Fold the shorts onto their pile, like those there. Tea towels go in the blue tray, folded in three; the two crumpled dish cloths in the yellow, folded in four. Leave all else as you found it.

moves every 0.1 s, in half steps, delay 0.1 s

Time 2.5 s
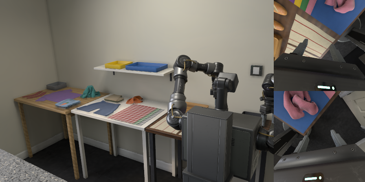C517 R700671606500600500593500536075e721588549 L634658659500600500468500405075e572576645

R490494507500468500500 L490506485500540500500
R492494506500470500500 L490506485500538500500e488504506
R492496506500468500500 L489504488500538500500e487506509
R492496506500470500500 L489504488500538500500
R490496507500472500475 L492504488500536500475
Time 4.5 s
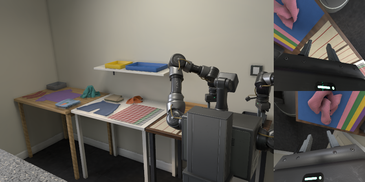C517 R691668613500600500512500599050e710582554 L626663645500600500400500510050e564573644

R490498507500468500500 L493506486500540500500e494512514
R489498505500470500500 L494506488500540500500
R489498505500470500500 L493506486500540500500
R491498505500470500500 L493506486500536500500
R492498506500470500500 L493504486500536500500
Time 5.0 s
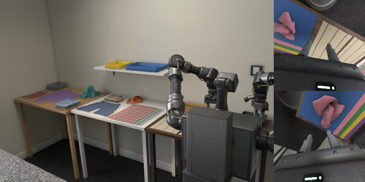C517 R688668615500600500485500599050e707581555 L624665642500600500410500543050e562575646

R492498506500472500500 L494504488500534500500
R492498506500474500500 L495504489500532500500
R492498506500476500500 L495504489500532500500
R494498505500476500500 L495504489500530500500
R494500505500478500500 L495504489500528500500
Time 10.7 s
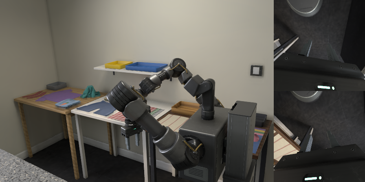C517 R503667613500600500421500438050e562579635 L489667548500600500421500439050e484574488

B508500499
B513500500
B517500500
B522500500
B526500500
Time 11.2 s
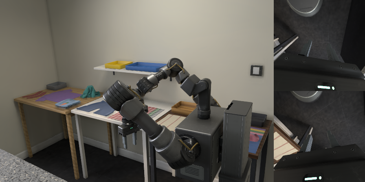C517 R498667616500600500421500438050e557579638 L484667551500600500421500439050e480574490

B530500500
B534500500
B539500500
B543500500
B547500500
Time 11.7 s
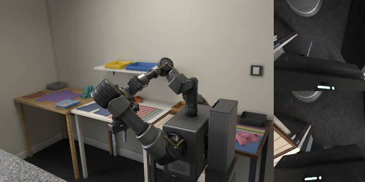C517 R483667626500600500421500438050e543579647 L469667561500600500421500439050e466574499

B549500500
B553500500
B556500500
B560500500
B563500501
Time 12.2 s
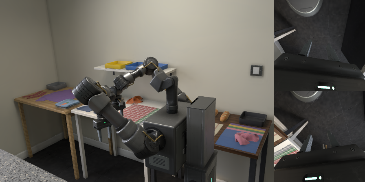C517 R459667641500600500421500438050e520579661 L445667576500600500421500439050e443574514

B566500501
B567500500
B569500500
B571500500
B573500501
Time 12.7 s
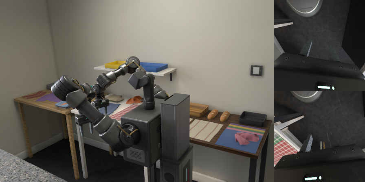C517 R429667660500600500421500438050e490579680 L414667595500600500421500439050e413574532

B575500501
B575500501
B576500500
B577500500
B577500500
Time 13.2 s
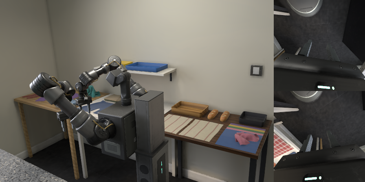C517 R394667681500600500421500438050e456579701 L380667616500600500421500439050e380574553

B577500500
B577500500
B577500501
B575500501
B573500500
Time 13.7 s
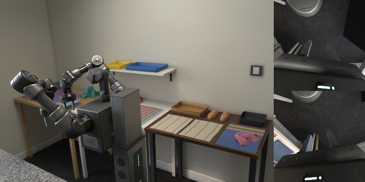C517 R359667703500600500422500438050e421579723 L345667638500600500421500439050e345574575

B572500500
B570500500
B569500501
B567500501
B565500500
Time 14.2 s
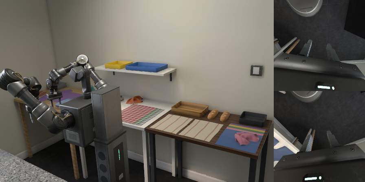C517 R327667723500600500422500438050e389579743 L313667658500600500421500438050e312574595

B562500500
B559500500
B555500500
B552500500
B548500501
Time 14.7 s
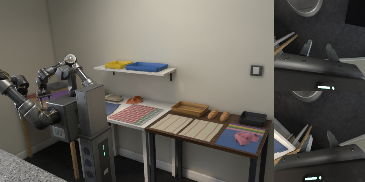C517 R300667740500600500422500438050e361579760 L286667675500600500421500438050e284574612

B545500501
B541500500
B537500500
B533500500
B529500500
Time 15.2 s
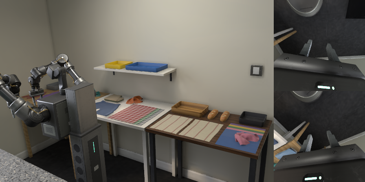C517 R281667751500600500422500438050e341579773 L267667686500600500421500438050e265574625

B524500500
B519500500
B515500500
B511500500
B506500500
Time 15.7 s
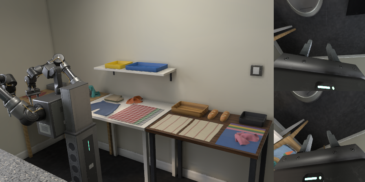C517 R271667757500600500422500438050e331579779 L258667692500600500421500438050e254574631

B503500499
B501500494
B502500486
B504500477
B507500469
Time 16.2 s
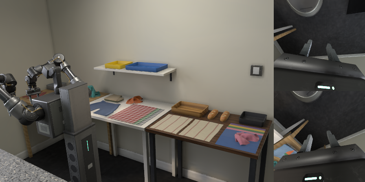C517 R272667760500600500420500440050e331579781 L257667695500600500420500440050e252574634

B508500461
R501500502500502500500 L499500503 B509500454
L501500502 B511500447
B512500441
R502500504 B513499435
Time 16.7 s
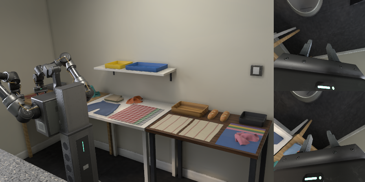C517 R283667777500600500411500454050e343579787 L258667716500600500411500454050e243574654

L501500502 B514499430
B515499426
B516499422
B517499419
L501500502 B517499417
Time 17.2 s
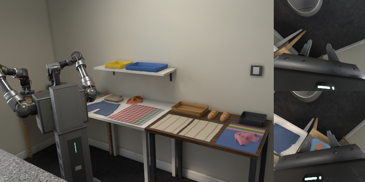C517 R308667800500600500402500480050e367579794 L266667748500600500402500480050e236574691

B517499416
R502500499 B517499414
B517499415
B517499417
B517499418
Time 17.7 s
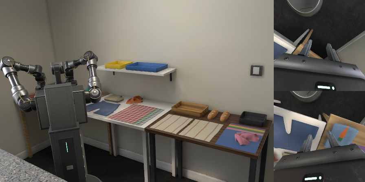C517 R342667817500600500401500511050e396579793 L286667781500600500401500511050e240574736

B516499422
B515499425
B514499429
B513499435
B512499441
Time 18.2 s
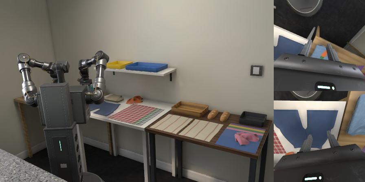C517 R376667823500600500408500538050e422579785 L312667804500600500408500538050e256574774

L499500498 B511499448
R497500499 B510499454
B508499462
B506499470
L497498499 B504499478
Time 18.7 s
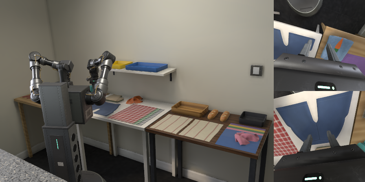C517 R397667822500600500416500554050e437579775 L331667814500600500416500554050e272574796

R497498499 B503499485
L497500499
L497500499
hold
R497498499
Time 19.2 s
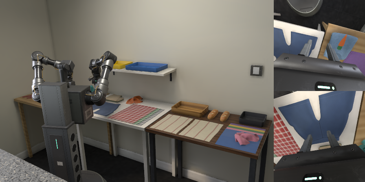C517 R401667822500600500418500557050e440579772 L335667815500600500418500557050e276574801

hold
R500500500
hold
hold
B504500498
B515500493
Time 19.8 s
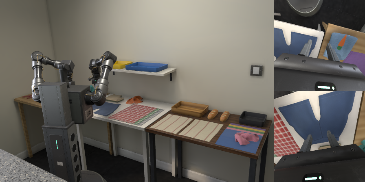C517 R401667822500600500418500557050e440579773 L335667815500600500418500557050e276574801

B530500488
B540500487
B539500489
B527500492
hold
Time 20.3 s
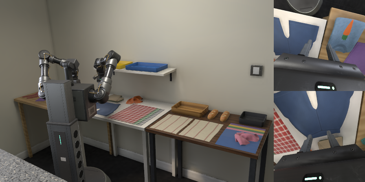C517 R412668836500600499421501561050e447579783 L345668833500600500420500561050e284574819

hold
hold
hold
R505506509
hold
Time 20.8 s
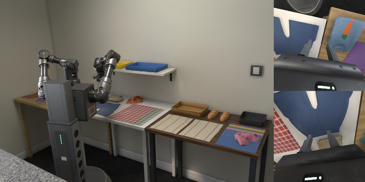C517 R411667835500600500420500561050e448579785 L345667832500600501420500560050e285574821

hold
hold
hold
hold
hold
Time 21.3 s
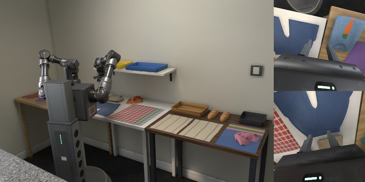C517 R411667835500600500421500561050e448579785 L345667832500600500420500561050e285574821

R495514507 L503510496
R488528513500498500500 L505520493500498500500
R481544521500496500500 L507534492
R480554528500496500500 L511542495500496500500
R476562532500496500500 L512550492500496500500
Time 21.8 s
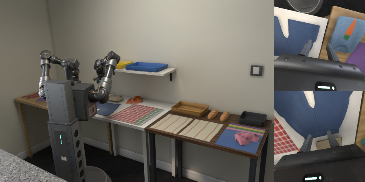C517 R409673839500600500420500560050e446582788 L346672832500600500420500560050e287576823

R474564533501496502500 L512552489500496500500
R474562533 L512552489
R480558535500498500500 L512552489500498500500e531522525
R481554543 L512556489e535526525
R484552548 L514558488e537530528
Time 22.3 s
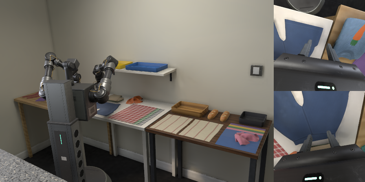C517 R403688847500600499418500558050e440593799 L349685829500600500418500558050e294582830

R488550556 L514562488e539536532
R491548558 L513562487e540538531
R495540552e474552529 L512554489e535534525
R498530541 L509542491e527526518
R498516523 L506524495e516516510
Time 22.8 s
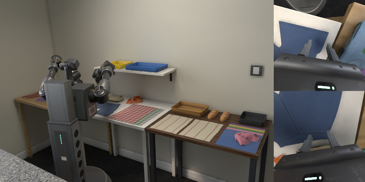C517 R401700860500600499418500557050e431605807 L352699827500600500418500558050e304590837

Le504506504
hold
hold
R500500500
R500508500 L500506500
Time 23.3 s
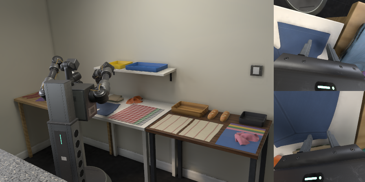C517 R401701862500600499418500557050e429608809 L353701826500600500418500558050e306592838

R500520500e511522508 L500518500
R500528500e513530512 L500528500
R501528502 L500528500
R500520500 L500522500
R499510498
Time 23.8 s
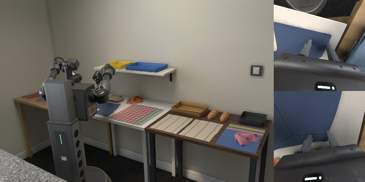C517 R401706862500600499418500557050e431613811 L353706826500600500418500558050e308596841

hold
hold
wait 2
R500502500 L500502500
R500504500 L500504500
R500506500 L500506500
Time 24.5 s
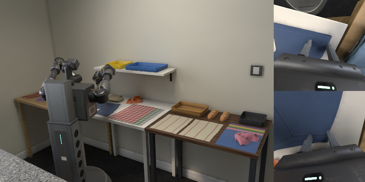C517 R401707862500600499418500557050e431614811 L353707826500600500418500558050e308597841

R500506500 L500506500
R500506500 L500506500
R500506500 L500504500
R500508500 L500504500
R500508500 L500504500
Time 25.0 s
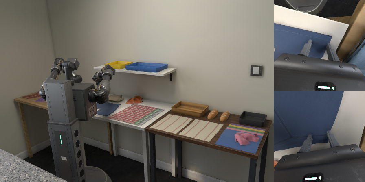C517 R401709862500600499418500557050e431615811 L353708826500600500418500558050e309598842

R500508500 L500506500
L502506499
L500506500
L500506500
hold
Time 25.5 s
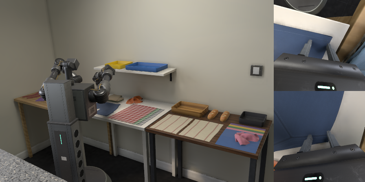C517 R401709862500600500418500558050e431615812 L353709826500600500418500558050e309599842

hold
hold
R501506497501500502494 L502506499498500501494
R503506496 L504506498
R504506496500500500492 L504504496500500500490
R505508497 L504504496
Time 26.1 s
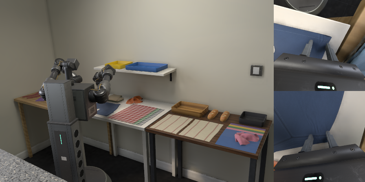C517 R401709862500600500418500558039e432615811 L353709826500600500418501557038e309599843

R505506497498500501496 L503504496501500502497
R507506496 L504506496
R507506496498500501494 L505506497498500501494
R508506494500500500500 L506504495
R506508495500500500496 L503504496500500500496
